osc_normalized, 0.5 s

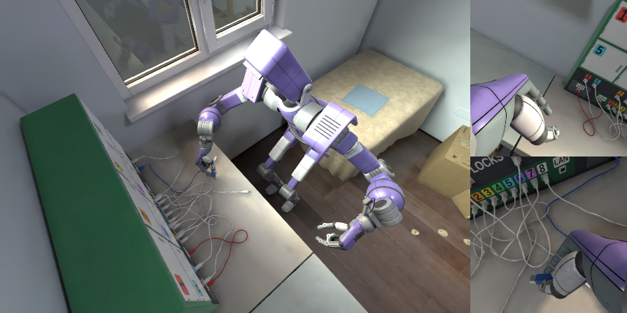R 478 -120 55, -2 74 -67, 75 -43 -50, 4, tips 15 32 124, 16 57 126, 7 45 65, -10 42 58. L 359 402 163, 42 -73 -54, -86 -50 0, 12, tips 15 -27 124, 15 -66 126, 7 -43 74, -10 -40 66. Base. Camera 674 400 1006, -30 -45 -84, -76 64 -7

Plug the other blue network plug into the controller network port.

[0.059, -0.119, 0.023, 0.077, 0.212, -0.519, 1.00, 0.000, 0.000, 0.000, 0.000, 0.000, 0.000, 0.000, 0.000, 0.000, 0.000, 0.000, 0.000, 0.000, 0.000, 0.000, 0.000, 0.000, 0.000, 0.74, 0.000, 0.000, 0.000, 0.000, 0.000, 0.000, 0.000, 0.000, 0.000, 0.000, 0.000, 0.000, 0.000, 0.000, 0.000]
